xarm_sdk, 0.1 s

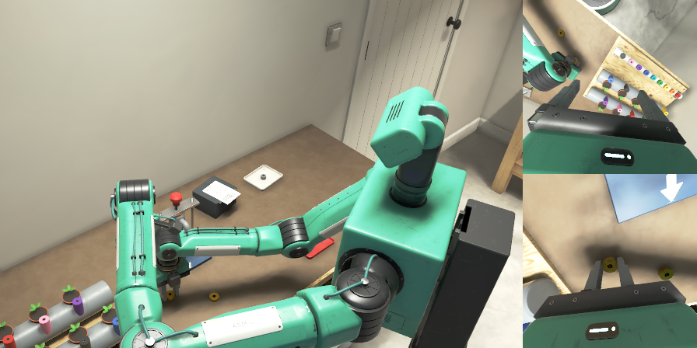R 624 69 38, 0 -1 -100, -54 -84 1, 28. L 585 242 350, 0 0 -100, 0 100 0, 110. Base. Camera 14 989 1346, 28 -74 -61, -91 -41 7
right.set_servo_cartesian([623.7, 68.6, 37.9, 179.5, -0.3, -32.4])
right.set_gripper_position(217)
left.set_servo_cartesian([584.7, 242.1, 350.2, -179.9, -0.1, -180.0])
left.set_gripper_position(850)
base.move(0.0, 0.0, 0.0)

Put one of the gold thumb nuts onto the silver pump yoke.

right.set_servo_cartesian([627.0, 63.7, 87.8, 179.4, -0.3, -26.9])
right.set_gripper_position(0)
left.set_servo_cartesian([584.5, 241.9, 350.4, -180.0, -0.1, -180.0])
